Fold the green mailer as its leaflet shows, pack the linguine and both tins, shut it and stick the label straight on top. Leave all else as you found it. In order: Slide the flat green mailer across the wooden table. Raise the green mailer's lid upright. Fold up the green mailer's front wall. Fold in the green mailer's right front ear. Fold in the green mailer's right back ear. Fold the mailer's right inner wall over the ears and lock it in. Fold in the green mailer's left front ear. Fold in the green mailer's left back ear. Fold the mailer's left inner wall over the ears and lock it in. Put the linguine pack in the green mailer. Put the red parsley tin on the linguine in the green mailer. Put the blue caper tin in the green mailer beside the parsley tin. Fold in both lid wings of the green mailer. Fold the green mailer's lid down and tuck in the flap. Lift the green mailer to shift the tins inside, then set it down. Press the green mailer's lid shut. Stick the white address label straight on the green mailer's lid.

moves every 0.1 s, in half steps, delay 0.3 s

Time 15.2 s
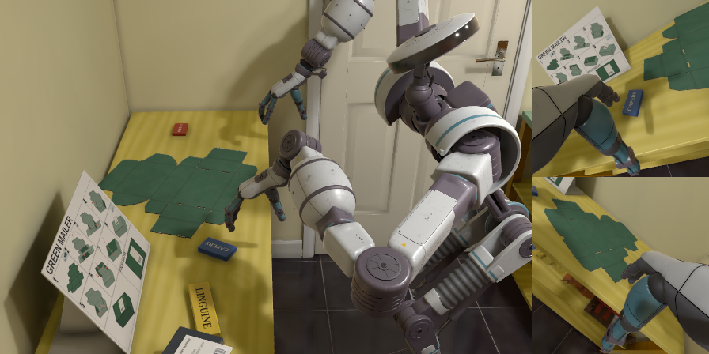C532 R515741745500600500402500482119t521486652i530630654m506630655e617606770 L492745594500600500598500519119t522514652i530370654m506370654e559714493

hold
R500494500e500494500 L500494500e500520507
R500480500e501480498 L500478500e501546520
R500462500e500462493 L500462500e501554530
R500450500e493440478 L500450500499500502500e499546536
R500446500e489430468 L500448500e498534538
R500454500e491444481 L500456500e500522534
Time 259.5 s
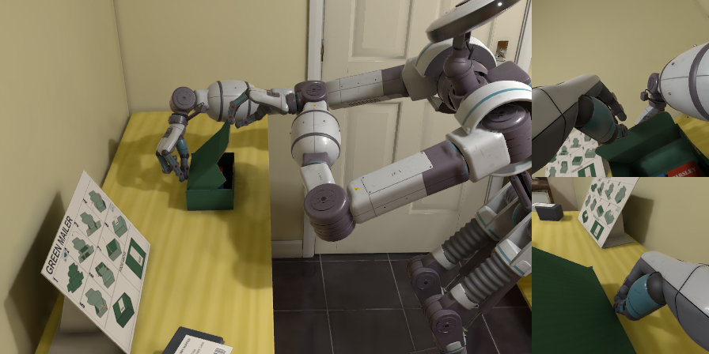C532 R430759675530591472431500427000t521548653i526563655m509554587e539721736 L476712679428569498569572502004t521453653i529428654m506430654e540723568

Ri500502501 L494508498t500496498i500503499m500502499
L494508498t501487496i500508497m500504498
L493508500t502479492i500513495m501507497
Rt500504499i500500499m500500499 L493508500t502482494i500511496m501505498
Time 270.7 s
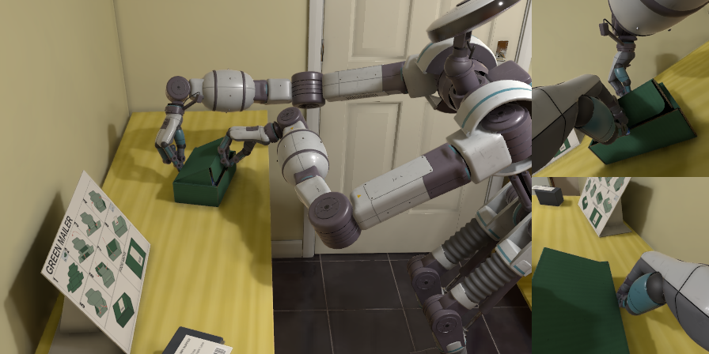C532 R428757688533593484434511425000t516561650i525569656m509556582e534711733 L468750682452587497588548498000t522452652i530435654m505439653e543731571

Rt507504499i502484495m500499504 Lt502490497i500504498
Rt507510496i503479492 Lt501499500i500499500m500499501
Rt507516494i504473489m500500497 Lt501501500i500499501m500498501
Rt505501500i501489497
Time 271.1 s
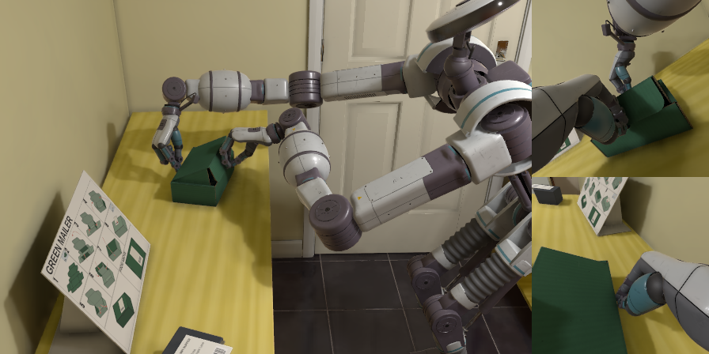C532 R426757688534593484435511425000t516558651i525568656m509555584e533709731 L470750682452588497588548498000t522449651i531435654m505439653e544732570

Rt506502499
Rt505496501i501496499m500500496
Rt504495501i501499500m500501500
Rt504497501i501498500m500500504 Lt501498500
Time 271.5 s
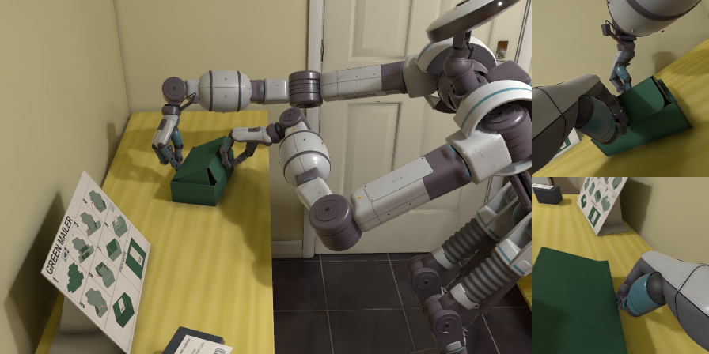C532 R426757688534593484435511425000t516557651i525567656m509555582e533709731 L470750682452588497588547498000t522451652i531435654m505437654e544732570

Rt504498500i501497499
Rt504510496i502486495m500499504 L496504499500504503500
Rt506521491i504475489m500500501 L491506499503516510500e505498465
Rt506526489i504469485m500500498 L488510496507524515500i500499500e509500445
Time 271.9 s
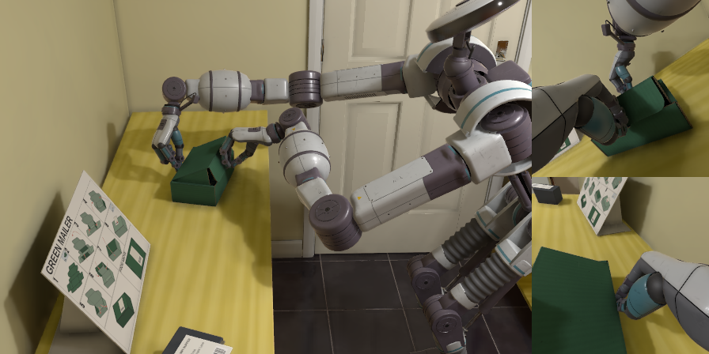C532 R426757688534593484435511425000t517553651i527567656m509555583e533709731 L470750682452588497588547498000t522451652i531436654m505437654e544732570

Rm500500496 L486510495507528517500
L488514496507524515500
R501500498t509524490m500501497 L492518497m500497501
Rm500501498 L496522499
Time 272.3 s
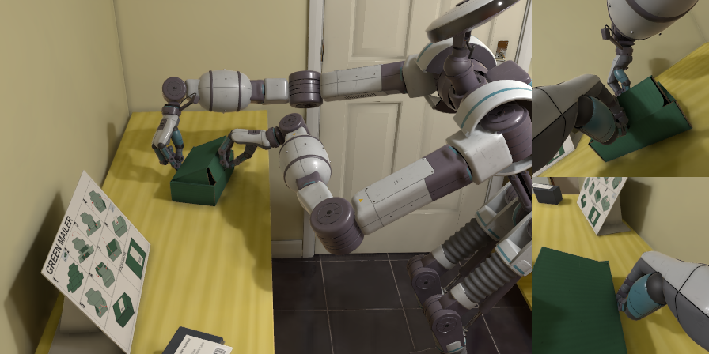C532 R426757688533593485434511425000t515557650i525565655m509555583e533709731 L467751682445583507582556487000t522451652i531436654m506440653e545732561

Rt509524490i506469485m500501498 Lm500496502
Rt508521491i506472487m500501498 L494510501
Rt507514494i504478491m500501497
Rt506507497i504486495m500501497
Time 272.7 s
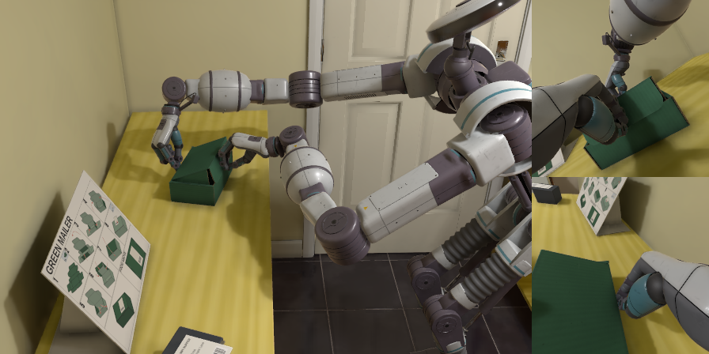C532 R425757688533593484434511425000t515557650i525566655m509556580e533709731 L467753681442581511579559484000t522451652i530436654m506441652e547734558

Rt505499500i503494499m500501497 L496506502
Rt505496501i502497500m500500499 L500502500
Rt503496501m500499504 L501498498
Rt503502500i500492498m500498507 L500492500
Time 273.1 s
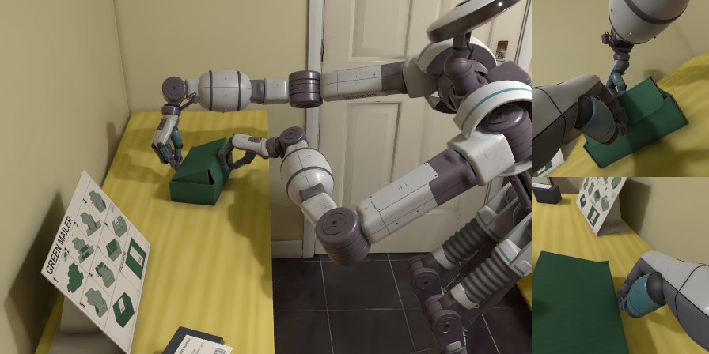C532 R425757689533593485434511426000t517557650i527567656m509557576e533709731 L467753681442581511579559484000t522451652i530436654m506442652e547734558

Rt504515495i502481492m500498507 L497488500t501497499
Rt506526489i504471486m500499503 L496486502
Rt506526489i503469485m500500499 L494486501e494486498
Rm500501497 L493486500e493484500
